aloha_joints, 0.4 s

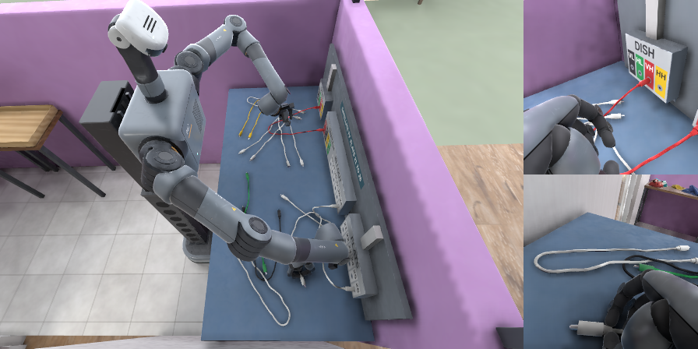R joints 65 51 -104 52 -84 89 23, 481 -411 -1, 6 -42 -91, -100 0 -7, 0, tips 18 35 107, 25 56 109, 6 44 75, -13 40 67. L joints 66 77 -82 123 -134 88 -20, 481 263 137, 39 -13 -91, -12 -99 9, 6, tips 18 -31 107, 25 -62 109, 6 -44 75, -13 -40 67. Torso joints 757. Base. Camera 372 -569 984, -3 53 -85, 100 -1 -4
[1.145, 1.347, -1.431, 2.142, -2.343, 1.533, -0.354, 0.06, 0.018, -0.031, 0.107, 0.025, -0.062, 0.109, 0.006, -0.044, 0.075, -0.013, -0.040, 0.067, 1.137, 0.889, -1.818, 0.904, -1.458, 1.547, 0.393, 0.00, 0.018, 0.035, 0.107, 0.025, 0.056, 0.109, 0.006, 0.044, 0.075, -0.013, 0.040, 0.067, 0.757, 0.000, 0.000, 0.000]

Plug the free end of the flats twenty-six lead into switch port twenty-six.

[1.145, 1.346, -1.431, 2.142, -2.343, 1.534, -0.354, 0.06, 0.018, -0.031, 0.107, 0.025, -0.062, 0.109, 0.006, -0.044, 0.075, -0.013, -0.040, 0.067, 1.136, 0.888, -1.818, 0.902, -1.458, 1.546, 0.392, 0.00, 0.018, 0.043, 0.104, 0.024, 0.046, 0.104, 0.006, 0.044, 0.073, -0.013, 0.040, 0.065, 0.757, 0.000, 0.000, 0.000]
